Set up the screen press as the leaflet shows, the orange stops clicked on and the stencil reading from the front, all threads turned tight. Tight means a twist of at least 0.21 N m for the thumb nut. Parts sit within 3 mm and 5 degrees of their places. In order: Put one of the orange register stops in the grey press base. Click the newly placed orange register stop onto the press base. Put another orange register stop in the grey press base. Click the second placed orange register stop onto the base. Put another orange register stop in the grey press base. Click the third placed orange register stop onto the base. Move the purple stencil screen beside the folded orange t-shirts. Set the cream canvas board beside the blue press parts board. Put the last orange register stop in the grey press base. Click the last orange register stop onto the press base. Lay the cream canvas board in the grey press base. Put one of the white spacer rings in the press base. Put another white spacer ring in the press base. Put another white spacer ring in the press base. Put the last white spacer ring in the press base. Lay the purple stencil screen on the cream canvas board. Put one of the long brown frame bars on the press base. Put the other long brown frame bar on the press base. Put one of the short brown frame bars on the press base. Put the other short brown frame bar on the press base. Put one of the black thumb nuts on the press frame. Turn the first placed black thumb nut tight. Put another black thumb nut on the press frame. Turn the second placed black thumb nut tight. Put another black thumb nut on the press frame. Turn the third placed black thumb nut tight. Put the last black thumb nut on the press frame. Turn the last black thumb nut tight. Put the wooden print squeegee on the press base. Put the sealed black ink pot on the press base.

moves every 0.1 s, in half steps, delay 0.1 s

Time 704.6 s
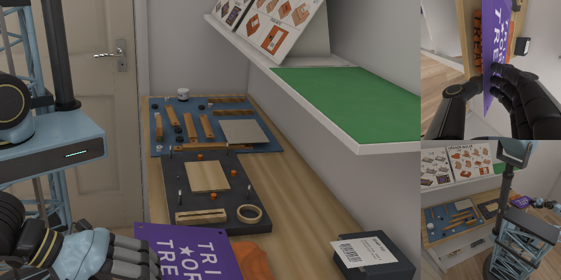C527 R476635366580558513557419510002t500484677i530508678m500509678r470509678e306583351

Rt500497499i500506500m500506500r500506500
Rt500494499i500510500m500511500r500509500
R500500500t500493498m500509500
hold
Rt500497499
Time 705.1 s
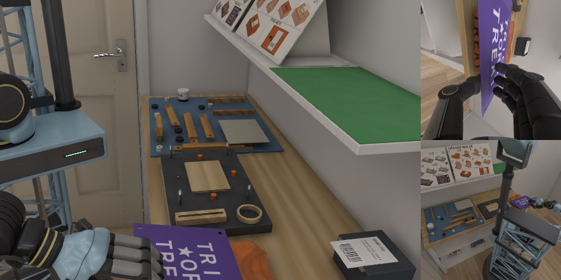C527 R476635366580558513557419511017t500478676i530517678m500518678r470517678e306583351

hold
hold
Rt500501500
Rt500502500
Rt500503500
hold
Rt500503500
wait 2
R505500501500498500500t500496500i500505500m500505500r500506500
R515502502500496500500t500494500
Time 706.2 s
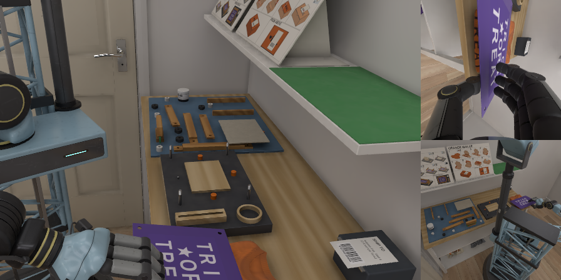C527 R477635366580558513557419511017t500478676i530519678m500519678r470518678e306583351

R516514504500494500500t500494500
R508530502t500495500
R502538499
R500538500e500530500
R498532501
